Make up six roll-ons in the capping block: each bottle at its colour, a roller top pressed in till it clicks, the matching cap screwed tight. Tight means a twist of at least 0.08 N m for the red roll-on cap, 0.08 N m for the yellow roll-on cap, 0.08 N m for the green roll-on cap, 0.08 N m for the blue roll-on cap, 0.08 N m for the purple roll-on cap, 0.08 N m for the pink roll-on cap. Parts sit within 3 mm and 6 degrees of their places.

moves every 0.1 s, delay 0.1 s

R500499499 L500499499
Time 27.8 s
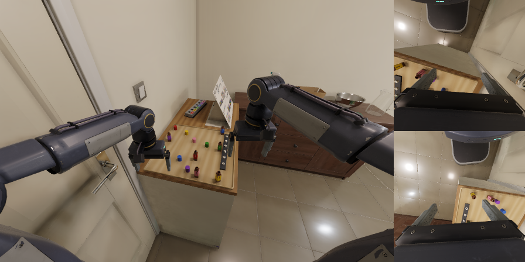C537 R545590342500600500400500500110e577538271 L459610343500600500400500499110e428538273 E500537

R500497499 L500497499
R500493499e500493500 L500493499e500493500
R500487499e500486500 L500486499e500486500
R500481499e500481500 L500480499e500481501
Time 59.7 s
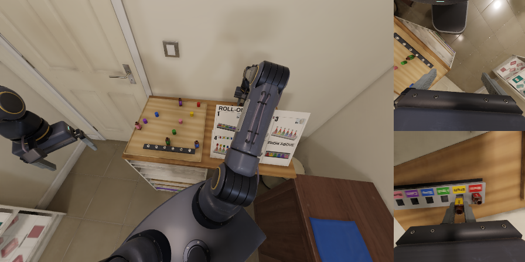C555 R570664417500600500405500532020e556566350 L404606303500600500419500442110e418533227 E465555

hold
hold
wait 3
R499498498
R498498498
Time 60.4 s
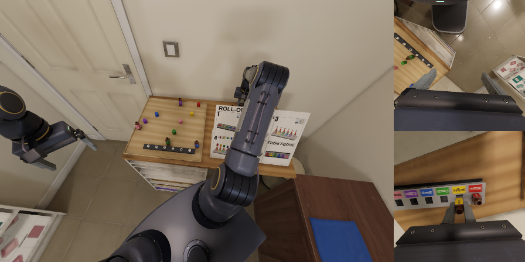C555 R570664417500600500405500532020e556567350 L404606303500600500419500442110e418533227 E465555

hold
hold
hold
R500501499
R500503498
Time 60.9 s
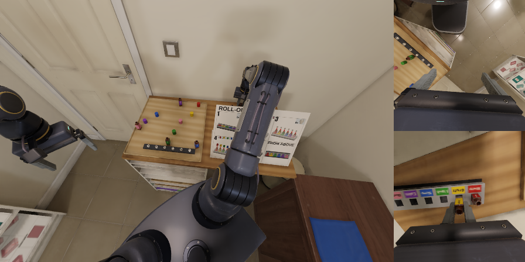C555 R570664417500600500405500532020e556566350 L404606303500600500419500442110e418533227 E465555

R500506498
R500509498
R500512499
R500513499
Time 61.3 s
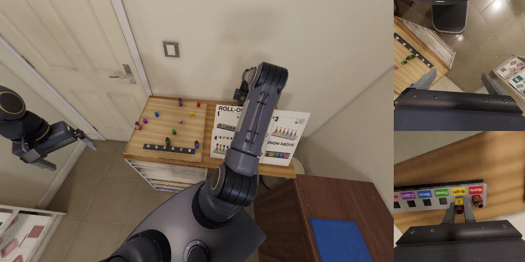C555 R570668417500600500405500532020e556568351 L404606303500600500419500442110e418533227 E465555

R500509499500500500500
R499504498
hold
R500499499
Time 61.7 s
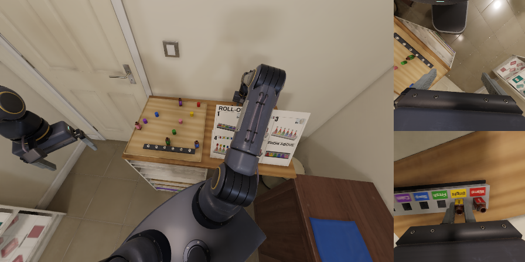C555 R570672417500600500405500532020e557570352 L404606303500600500419500442110e418533227 E465555

R500499499
hold
R499499499500500500511
hold
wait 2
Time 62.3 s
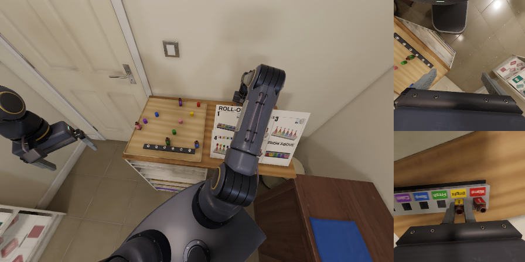C555 R570672417500600500405500532024e556570353 L404606303500600500419500442110e418533227 E465555

hold
hold
R500497498
R500488498
R499478499500500500509
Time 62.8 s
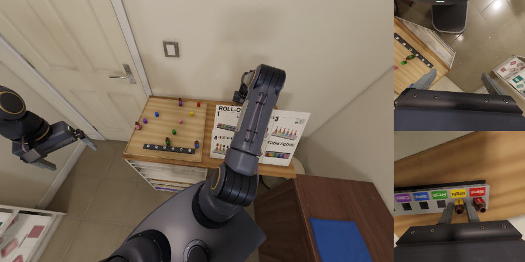C555 R570671417500600500405500532031e556570352 L404606303500600500419500442110e418533227 E465555

R492470500
R483466503500499500500
R467477504500497500500
R454491505500496500500
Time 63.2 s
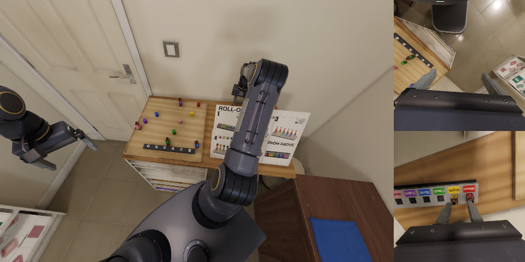C555 R564659418500600500405500531040e554564350 L404606303500600500419500442110e418533227 E465555

R449498502500496500500
R447499499500496500500
R448498494500496500500
R449499489500496500500
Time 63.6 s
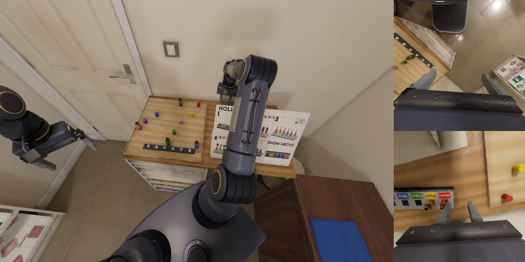C555 R541658419500600500403500525040e545562350 L404606303500600500419500442110e418533227 E465555

R451499484500496500500e485491496
R450499480500496500500
R452498477500496500500
R454499473500496501500
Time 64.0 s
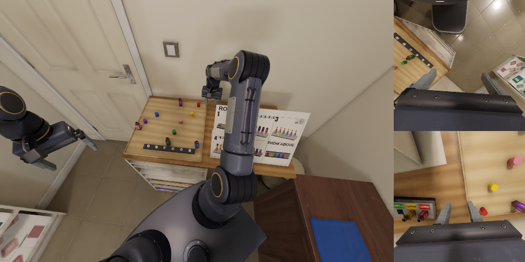C555 R520658412500600500402500519040e538558348 L404606303500600500419500442110e418533227 E465555

R457499470500496501500
R458499468500497500500
R459499466500497500500
R461499464500496500500
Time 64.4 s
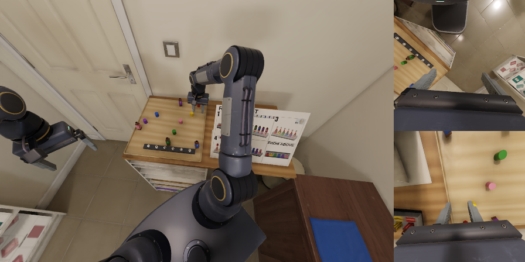C555 R503658401500600500401500514040e531553344 L404606303500600500419500442110e418533227 E465555

R463499463500496500500
R463499462500496500500
R462499461500496500500
R463499461500496501500
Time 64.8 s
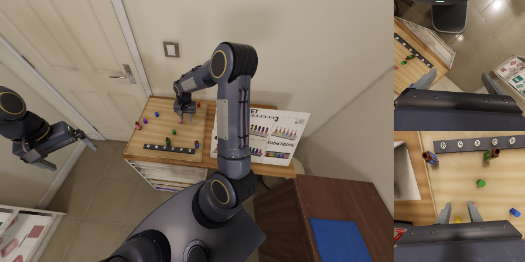C555 R486658385501600500400501508040e524548339 L404606303500600500419500442110e418533227 E465555

R464500461499496501500
R464500463499496500500e483499494
R466501465500496500500
R472502472500497500500
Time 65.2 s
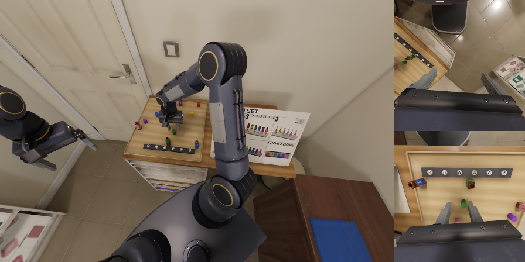C555 R470658368500600500400500502040e516546335 L404606303500600500419500442110e418533227 E465555

R480506480500498500500
R488509488500498500500
R495508494
R499505497
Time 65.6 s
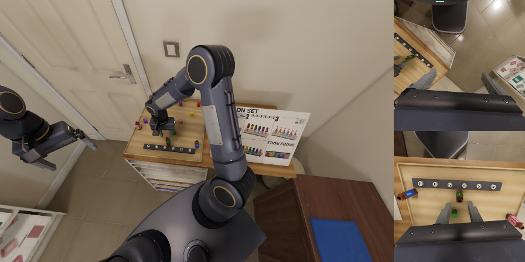C555 R460661359501600500400501498040e510546334 L404606303500600500419500442110e418533227 E465555

R500502499
hold
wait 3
R501500500
R502500500
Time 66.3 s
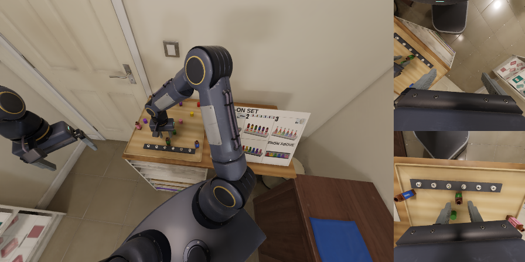C555 R460662359500600500400500498040e508547334 L404606303500600500419500442110e418533227 E465555

hold
hold
hold
R501506499500501501500
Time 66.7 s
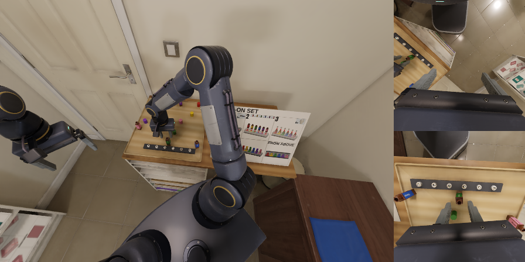C555 R460662359500600500400500498040e508547334 L404606303500600500419500442110e418533227 E465555

R502513500500502501500
R502518500500502500500
R501520499
R501517499
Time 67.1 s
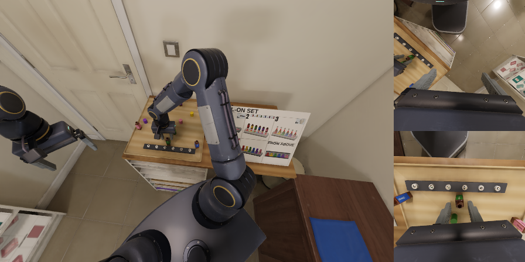C555 R460668359500600500400500500040e506549336 L404606303500600500419500442110e418533227 E465555

R501510499
R501505499
R501502499
hold
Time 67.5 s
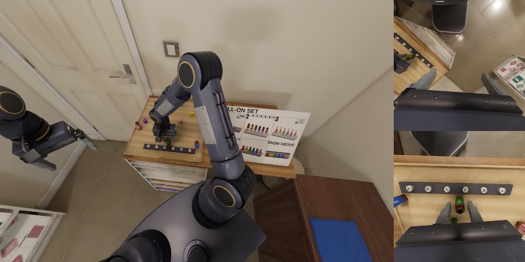C555 R461673359500600500400500500040e504552338 L404606303500600500419500442110e418533227 E465555

hold
R501499500500500500460
hold
hold
hold
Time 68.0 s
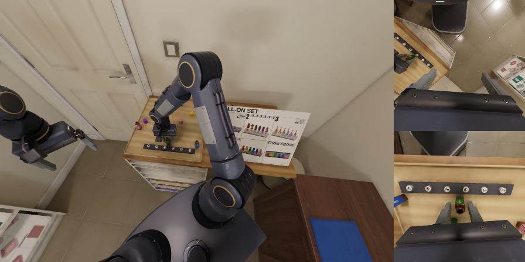C555 R461673359500600500400500500037e503552338 L404606303500600500419500442110e418533227 E465555

hold
hold
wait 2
R500489499
R501476499500501500500
